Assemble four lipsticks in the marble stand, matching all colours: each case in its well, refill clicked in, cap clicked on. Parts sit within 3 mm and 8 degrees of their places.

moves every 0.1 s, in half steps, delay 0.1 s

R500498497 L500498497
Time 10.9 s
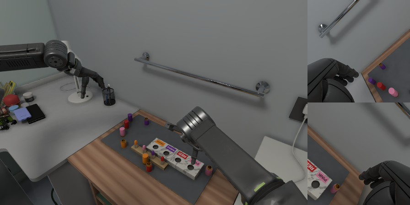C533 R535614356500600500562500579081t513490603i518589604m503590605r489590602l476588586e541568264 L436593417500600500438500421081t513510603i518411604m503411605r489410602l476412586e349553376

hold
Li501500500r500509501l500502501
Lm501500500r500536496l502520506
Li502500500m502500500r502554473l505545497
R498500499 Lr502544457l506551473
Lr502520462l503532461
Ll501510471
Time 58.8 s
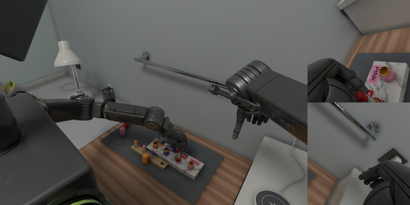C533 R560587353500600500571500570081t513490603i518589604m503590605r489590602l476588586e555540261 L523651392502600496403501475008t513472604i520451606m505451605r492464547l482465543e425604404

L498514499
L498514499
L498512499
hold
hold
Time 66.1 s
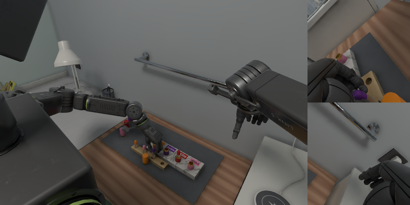C533 R560587353500600500571500570081t513490603i518589604m503590605r489590602l476588586e555540261 L497655398500600500414500551007t513469604i520449605m505449605r492466551l482467546e405597410

L578450520
L565478515
L541496509t501487495r500499498l500499499
L518502504
L504502501
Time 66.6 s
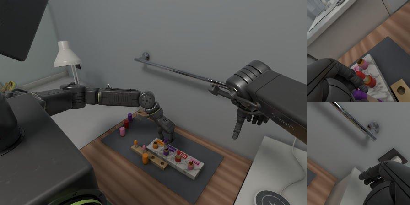C533 R560587353500600500571500570081t513490603i518589604m503590605r489590602l476588586e555540261 L510646402500600499414500551007t513469604i520449605m505449605r492466549l482467544e418594410

hold
hold
Li498507498r499499499l500499499
L498500499501500498500
L497502500501500496500
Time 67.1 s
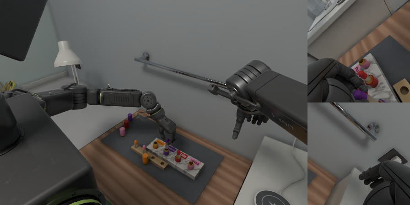C533 R560587353500600500571500570081t513490603i518589604m503590605r489590602l476588586e555540261 L511647402500600500414500551007t513469604i520449605m505449605r492465547l482465543e418595410

L493506502499500492500
L493510502
L494512501
L497514500
L498514499
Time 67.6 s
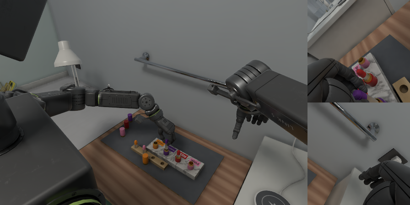C533 R560587353500600500571500570081t513490603i518589604m503590605r489590602l476588586e555540261 L510649402504600499414504551007t513469604i520449605m505449605r491465547l482465543e417596410

L498512499
L498512499
L498512499
L498514499
L498514499
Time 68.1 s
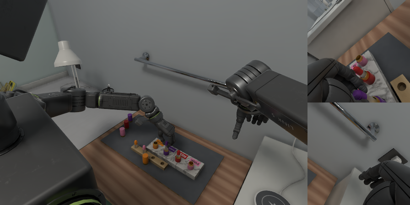C533 R560587353500600500571500570081t513490603i518589604m503590605r489590602l476588586e555540261 L510652403504600499414504551007t513469604i520449605m505449605r491465547l482465543e417597409

L498514499
L498514499
L498512499
L498508499
hold
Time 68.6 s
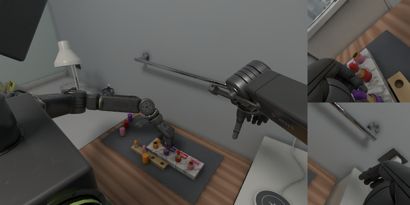C533 R560587353500600500571500570081t513490603i518589604m503590605r489590602l476588586e555540261 L510655403504600499414504551007t513469604i520449605m505449605r491465547l482465543e417599408

hold
L498508499t501484495i499509497m499509496r500499500
L498516499t503476489i498513494m499513493
L498522499t503475488i498514494
L498524499t503475488
Li497513495m500513494
